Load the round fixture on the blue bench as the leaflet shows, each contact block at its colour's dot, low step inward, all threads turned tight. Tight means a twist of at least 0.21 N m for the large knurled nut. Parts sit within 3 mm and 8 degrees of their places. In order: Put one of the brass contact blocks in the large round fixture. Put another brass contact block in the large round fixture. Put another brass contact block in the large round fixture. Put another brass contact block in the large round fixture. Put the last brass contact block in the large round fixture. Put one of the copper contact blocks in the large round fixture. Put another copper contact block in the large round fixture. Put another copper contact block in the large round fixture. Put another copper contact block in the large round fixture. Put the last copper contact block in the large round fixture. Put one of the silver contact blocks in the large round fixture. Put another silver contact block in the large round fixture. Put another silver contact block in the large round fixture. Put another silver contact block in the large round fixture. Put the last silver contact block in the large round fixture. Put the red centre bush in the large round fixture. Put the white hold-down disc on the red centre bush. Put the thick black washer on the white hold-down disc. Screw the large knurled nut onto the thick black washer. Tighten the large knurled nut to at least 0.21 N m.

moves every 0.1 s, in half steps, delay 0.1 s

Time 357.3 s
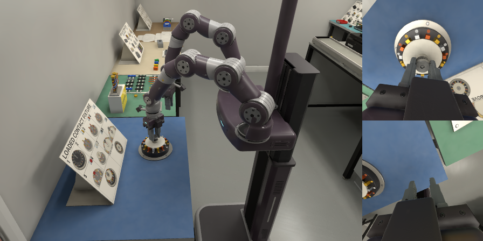C534 R483691568500600500529500596033e512571558 L467700508500600500429500430031e507591483

hold
L503498499500508500500
L503498499500546500500
L503498499500588500500
L503498499499606502500
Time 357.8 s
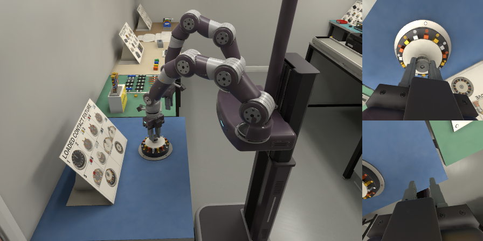C534 R483691568500600500529500596033e512571558 L467700508500600500419500441031e507591483

L503498499499610502500
L503498499497610501500
L503498499499610502500
L503498499499610502500
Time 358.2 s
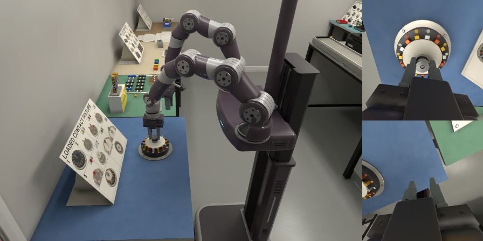C534 R483691568500600500529500596033e512571558 L467700508500600500402500517031e507591484

L501498498499610502500
L501498498500610500500
L501498498500610500500
L501498498499610502500
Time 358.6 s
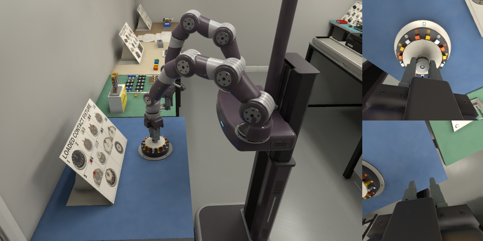C534 R483691568500600500529500596033e512571558 L467700508500600500446500584031e507591484

L501498498499610502500
L501498498499610502500
L501498498499610502500
L501498498499610502500
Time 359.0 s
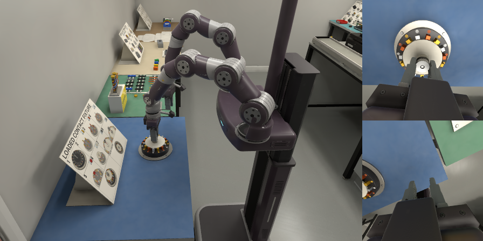C534 R483691568500600500529500596033e512571558 L467700508500600500525500597031e507591483

L501498498499610502500
L503498499499610502500
L503498499499610502500
L503498499499610504500
